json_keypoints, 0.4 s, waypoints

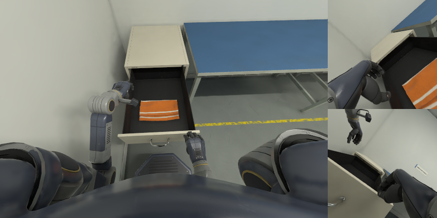R 243 -125 200, 66 6 -75, 75 6 66, 0, tips 15 41 124, 21 52 126, 4 52 125, -13 51 122, -28 53 109. L 483 164 265, 31 -4 -95, -94 14 -31, 53, tips 15 -13 124, 21 -81 125, 4 -81 125, -12 -81 121, -28 -83 110. Base. Head -3 60. Camera 97 -4 759, 50 -2 -87, -5 -100 0
{"right": {"points": [163.9, -132.2, 289.8, 235.2, -125.8, 193.0, 250.2, -124.5, 206.2], "thumb": [14.9, 41.3, 124.4], "index": [21.0, 52.2, 126.0], "middle": [4.0, 52.3, 124.9], "ring": [-12.7, 50.9, 122.0], "little": [-28.1, 53.4, 109.5]}, "left": {"points": [446.0, 169.5, 379.5, 448.8, 169.3, 254.1, 517.1, 159.4, 276.7], "thumb": [15.1, -12.9, 124.4], "index": [20.9, -80.5, 125.1], "middle": [3.9, -80.5, 125.3], "ring": [-12.3, -80.9, 121.4], "little": [-27.7, -83.0, 109.5]}, "base": [0.0, 0.0, 0.000], "head": [-0.051, 1.051]}

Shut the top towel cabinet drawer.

{"right": {"points": [143.9, -130.7, 243.9, 213.6, -124.7, 145.8, 228.8, -123.5, 158.8], "thumb": [16.3, 58.9, 116.8], "index": [20.6, 42.1, 121.5], "middle": [4.0, 47.6, 123.3], "ring": [-12.7, 50.8, 122.0], "little": [-28.0, 53.5, 109.5]}, "left": {"points": [445.8, 169.7, 379.6, 448.6, 169.4, 254.3, 517.0, 159.5, 276.9], "thumb": [15.0, -13.2, 124.1], "index": [20.9, -80.7, 125.1], "middle": [3.9, -80.6, 125.3], "ring": [-12.3, -81.1, 121.4], "little": [-27.6, -83.0, 109.5]}, "base": [0.0, -0.1, 0.000]}
